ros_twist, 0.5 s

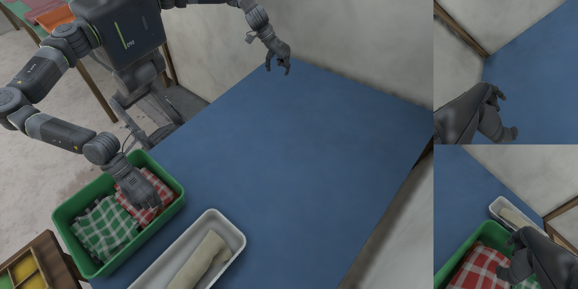R 577 -398 76, -1 0 -100, 100 -3 -1, 26, tips 15 19 124, 15 76 126, 7 44 74, -10 40 66, -21 39 59. L 558 312 108, 0 0 -100, -98 -17 0, 42, tips 15 -8 124, 15 -86 125, 6 -44 74, -10 -41 66, -21 -39 59. Base. Camera 997 -452 740, -48 39 -79, 74 66 -12

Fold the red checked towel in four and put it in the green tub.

right_twist: {linear: {x: -0.005, y: 0.013, z: 0.028}, angular: {x: 0.00, y: 0.00, z: 0.00}}
right_gripper: {position: 0.026}
right_thumb: {thumb_x: 0.000, thumb_y: 0.000, thumb_z: 0.000}
right_index: {index_x: 0.000, index_y: 0.000, index_z: 0.000}
right_middle: {middle_x: 0.000, middle_y: 0.000, middle_z: 0.000}
right_ring: {ring_x: 0.000, ring_y: 0.000, ring_z: 0.000}
right_little: {little_x: 0.000, little_y: 0.000, little_z: 0.000}
left_twist: {linear: {x: 0.000, y: 0.000, z: 0.000}, angular: {x: 0.00, y: 0.00, z: 0.00}}
left_gripper: {position: 0.042}
left_thumb: {thumb_x: 0.000, thumb_y: 0.000, thumb_z: 0.000}
left_index: {index_x: 0.000, index_y: 0.000, index_z: 0.000}
left_middle: {middle_x: 0.000, middle_y: 0.000, middle_z: 0.000}
left_ring: {ring_x: 0.000, ring_y: 0.000, ring_z: 0.000}
left_little: {little_x: 0.000, little_y: 0.000, little_z: 0.000}
cmd_vel: {linear: {x: 0.000, y: 0.000}, angular: {z: 0.000}}
